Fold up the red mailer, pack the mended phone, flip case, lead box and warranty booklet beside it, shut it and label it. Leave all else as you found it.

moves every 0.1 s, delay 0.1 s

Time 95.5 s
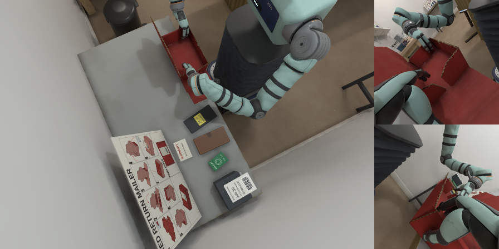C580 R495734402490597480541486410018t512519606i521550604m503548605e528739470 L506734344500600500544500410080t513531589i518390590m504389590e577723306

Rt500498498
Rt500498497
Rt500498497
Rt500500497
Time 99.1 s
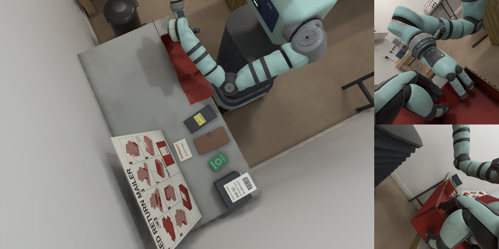C580 R495734402490597480541485410014t513522598i521550604m503547605e528739470 L486723395500600500541500409016t513475605i518447605m503446606e545703327

L501492501m500499500e496488495
L501496502500501500500m501501499e497491498
L501499502e498497500
L501503500m500501500
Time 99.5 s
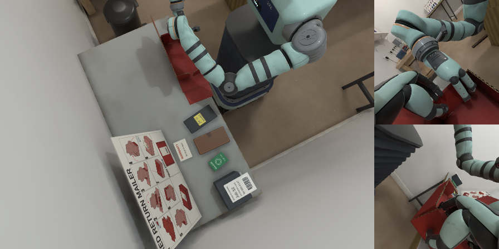C580 R495734402490597480542485410014t513522598i521550604m503547605e528739470 L486721395500600500541500409017t513475605i518446605m503445605e543700325

L501505500m500501500
L501504500
hold
hold
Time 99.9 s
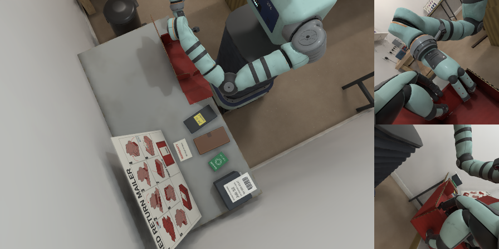C580 R495734402490597480541485410014t513522598i521550604m503547605e528739470 L486723396500600501541501409015t513475605i517447605m504447605e544701326

hold
R500498500500501500500t499491507i496498501m500501501
R500498501500503500500 Lm500498501
R500499502500503501500i497497501 Li501498501
R500499502500503501500t500498501i499495500
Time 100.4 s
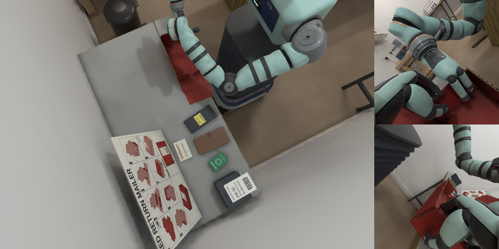C580 R495734403489597480539485409023t512513605i518549606m503548606e529739471 L486723395500600501541501409015t513475605i518447605m504447605e544701326

R500499502500503500500t501508499i500495498m501497498
R500499501500503500500t502519496i499490495m501493497
R501498501t503529492i499485492m501490496 Li499501500m500501500
R502498500t502527491i499485492m500491496 Li499501499
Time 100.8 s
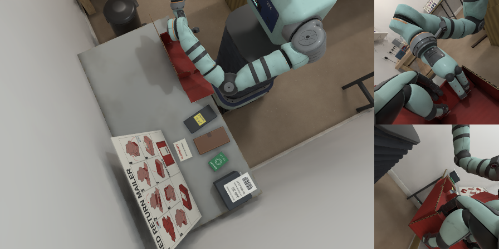C580 R495734403489597480535485408010t513521604i517543604m504544604e530740471 L486723396500600500541500409016t513475605i518446606m504446605e544701326

Rt501522492i499483492m500490496
Ri499482492m500490496
Rt501521492m501490496
Rt501523491
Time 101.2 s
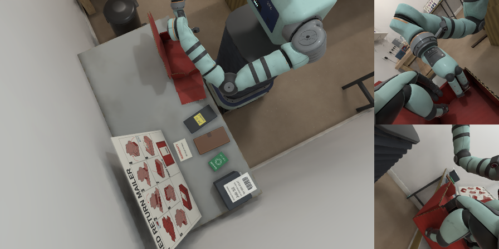C580 R495734403489597480535485408004t514524603i518541604m505541604e530740471 L486723396500600500541500409016t513475605i517447605m504447605e544701326

hold
hold
hold
hold
R502498500
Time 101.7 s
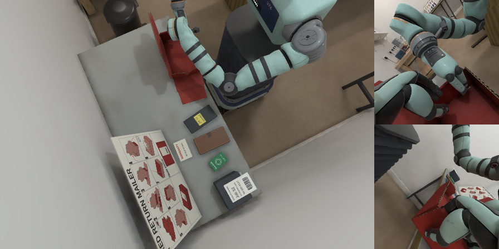C580 R495734403489597480535485408004t514524604i518540604m506540604e530740471 L486723396500600500541500409016t513475605i517447605m504447605e544701326

hold
Rm498491494
hold
hold
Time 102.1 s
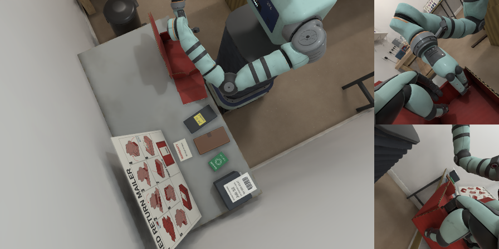C580 R495734403489597480535485408004t514524604i518540604m504540604e530740471 L486723396500600500541500409016t513475605i517447605m504447605e544701326

L502492499
L502486499
R501499499500497500500 L502489496500498500500
R501500498500494500500 L503494494500496500500
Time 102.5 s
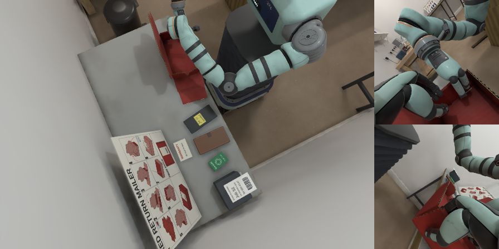C580 R495734403489597480537485408004t514524604i517540604m503540604e529739471 L486720395500600500542500409016t513475605i517447605m504447605e543699324

R501500497500493500500e495498496 L503497495
R501499497500493500500
R501499497500493500500
R501500498500494500500
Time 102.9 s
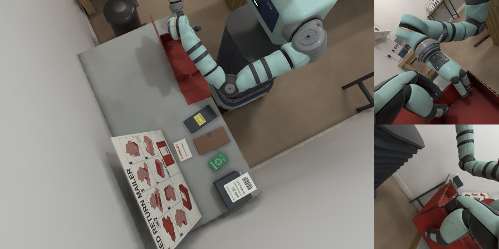C580 R495735402491597479547486413004t514524604i517540604m503540604e527738471 L487719394500600500544500410016t513475605i517447605m504447605e544699323

R501499499500496500500t500524490i498485492
hold
hold
R501499499
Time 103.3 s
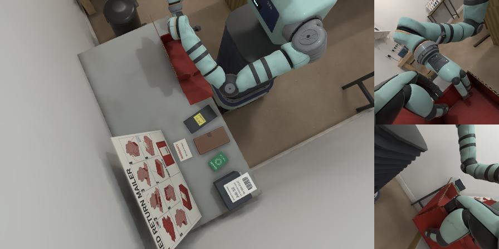C580 R495735402492597479550486414003t514524603i518541604m503540604e526737471 L487720394500600500544500410016t513475605i517447605m504447605e544699323

hold
hold
L502498499
hold
hold
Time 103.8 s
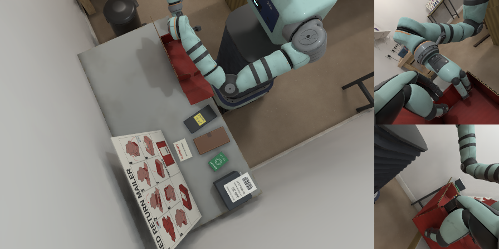C580 R495735402492597479550486414004t514524603i518541604m503540604e526737471 L487719394500600500544500410016t513475605i517447605m504447605e544699323

Rt499524491
hold
L500499501500501500500
L498501503500503500500
L497504504500504500500
L499505502
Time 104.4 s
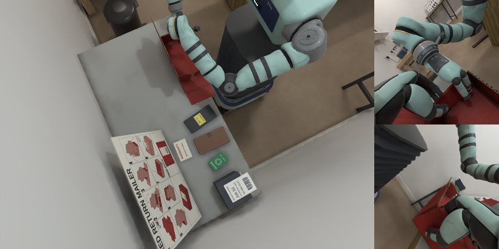C580 R495735402492597479550486414004t513524604i518540604m503540604e526737471 L486721395500600500540500409016t513475605i517447605m504447605e543699325

L501505500
L501506499
L501504499
Rt498524490i498486492m501491494
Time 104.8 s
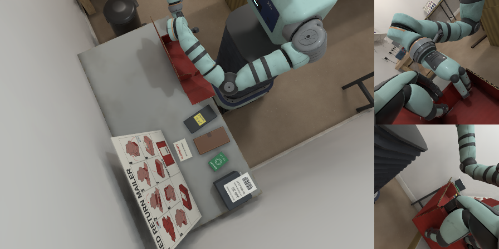C580 R495735402492597479550486414004t513524604i518540604m503540604e526737471 L486723395500600501540501408014t513475605i517448605m504448604e544700325

L501503500i501498501m500498501
Li501497501m500497501
Lm500496502
Rt498520493i499490495m500493496 Li500495502
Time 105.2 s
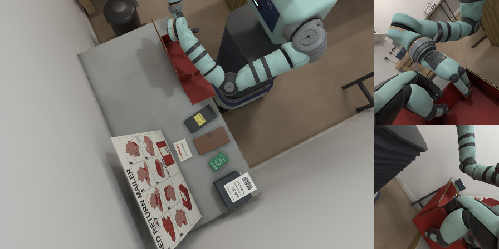C580 R495735402492597479550486414004t513524603i517540604m505540604e526738471 L486723395500600501540501408014t513475605i518449604m504449604e544700325

Rt497517495i499492497 L501503500m499495502
Rt497514495i499494497m499495497 L501505500i500495502
Rt496513496i499494497m498496498 L501506500i500494501m499495502
Rt497512497m498496498 L501507500i501494501m500495503
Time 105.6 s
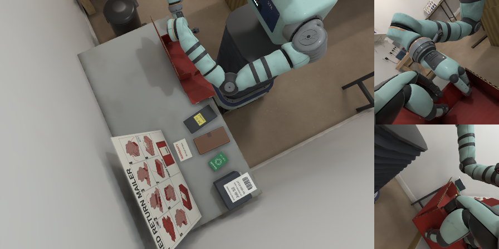C580 R495735402492597479550486414005t512523604i517540604m505540604e526738471 L486723395500600501540501408014t513475605i517449605m503448604e544701325

Rt497511497i500495498 L500507500i501493501
Ri499496499 L500508500m500494504
Rt497511497 L501509499i501492502
Rt497510497 L501509499m500493504
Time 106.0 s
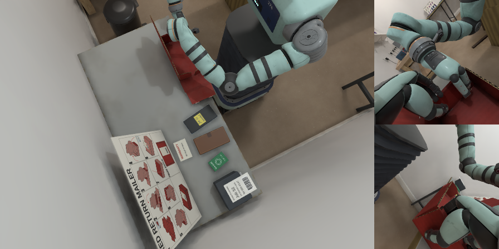C580 R495735402492597479550486414005t512523604i517541605m504540604e526738471 L486723395499600502540502408014t513475605i518449605m503448604e544701325

Li501491502
Li501490502m500492505
hold
Ri500497498
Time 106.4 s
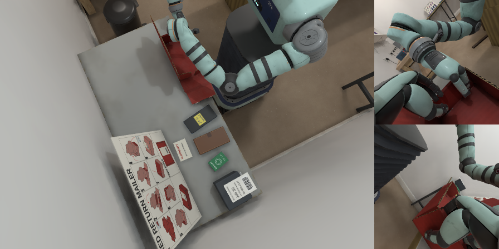C580 R495735402492597479550486414005t512522604i517540605m504539604e526738470 L486723395499600502540502408015t513475605i518448605m504447604e544701325

L501510500i500490502m500492505
Li500491501
R500499500t499505499i500499500m500499499 Li500491501m499492504
Rt500501500i500499500m500501500 Li500500499
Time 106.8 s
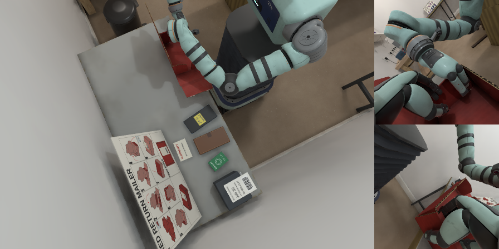C580 R495735402492597479550485414006t513521604i517541604m504538603e526738471 L485726395500600501540501408022t513475605i518439607m504441609e545702326

R501498501t499500500i500501500m500502501 L502499499i500506499m499499500
R501498502t499499500i500501500m500503501 Li500507499m500500499
Rt499499500i500502500m500503501 Lm500502499
Rt499498499i500503500m500504500 Lm500502498
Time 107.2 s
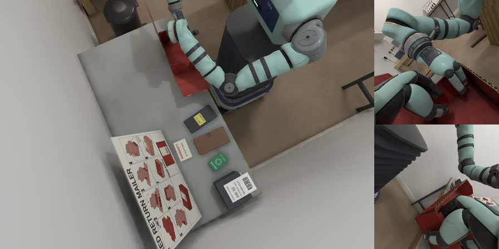C580 R495735403492597479550485414010t513519604i517542605m504541604e526737471 L486726395500600500540500408019t513475605i518445605m503442608e545702326

Lm500502498
hold
R501499500 Lm501502499
hold
Rt500501501i500504501m500504501
Rt500503501i500505500m500505501 Lm500501500
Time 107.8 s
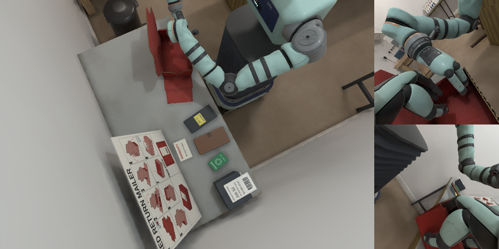C580 R495735403492597479550486414014t512518603i517545605m504544604e526737471 L486726395500600500540500408017t513475605i518446605m504445605e545702326

Rt500505501i500506500m500507501
Ri500505500 L502491499t500505500i500495500m500495500
Rt500504500 L502478499t500511500i500489500m500489500
R501499499500498500500 L504477494500497501500t500516500i500484500m500484500
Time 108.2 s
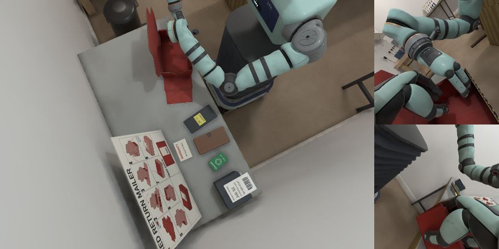C580 R495735403492597479550486414017t512522605i517552605m504551605e526737471 L486722395500600500540500408026t513480605i518441605m504441605e544699325

R502499499500494500500t500501500m500501500 L508487486501492500500t500518500i500482500m500482500
R502498499500491500500 L511496480501489500500t500519500i500482500m500482500
R502498499500490500500 L512499478500488500500t500518499i500483499m500482500
R502499499500490500500e491495497 L513499479500488500500t500518497i500484497m500482498
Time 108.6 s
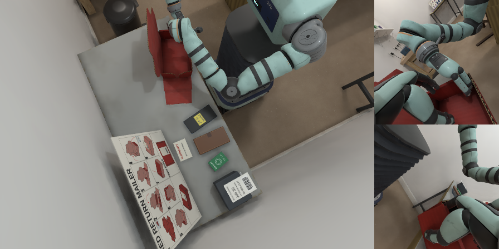C580 R495735402494597478558485420017t512523605i517553605m504552605e522735472 L489719388499600501551501414065t513499605i518421606m504421606e548699316

R502499499500490500500 L513499479500488500500t500514495i500487495m500486496
R502499499500490500500t500503499 L512498479500488500500t500510495e514505483
R502499499500490500500t500507498i500497499m500499499 L512498479500488499500t500505497m500496498
R502498499500490500500t501509498i500495499m500498499 L512499479500488499500t501502499
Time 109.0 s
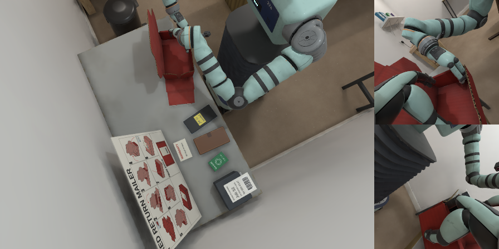C580 R495735402498597477570485430017t513523604i517553605m504552605e518733472 L494719379499600501567502425080t513516600i518406601m504405602e554701308

R501498499500490500500t500505499i500497499m500499500 L512499479500488500500t500501500
R501498500500492500500t500505499i500497499 L512498479500488500500t500499500
Rt500503499i500497499 L512498479500488500500t500500499
Rt500502500 L510498484500491500500t499500500
